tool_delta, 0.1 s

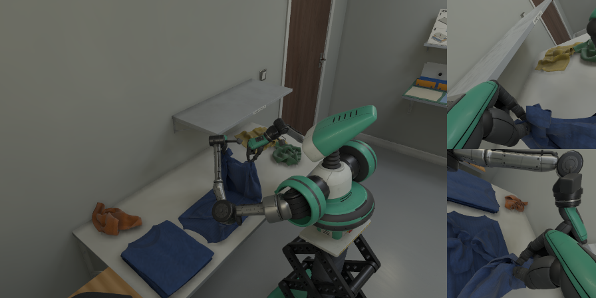R 125 884 1312, -18 98 5, -97 -17 -16, 0, tips 16 44 124, 17 60 126, 7 45 63, -10 43 56, -22 42 51. L -14 885 1401, 5 96 29, -6 29 -95, 0, tips 15 -36 125, 17 -51 125, 6 -45 63, -10 -43 56, -22 -42 51. Base. Camera 1170, -1 53 85, 100 2 0

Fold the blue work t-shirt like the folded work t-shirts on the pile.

R484486498500500501501t501521491i503480492m500500500r500500500l500500500 L512480506500500501500t502478492i504521490m500500500r500501500l500500500 B495515504
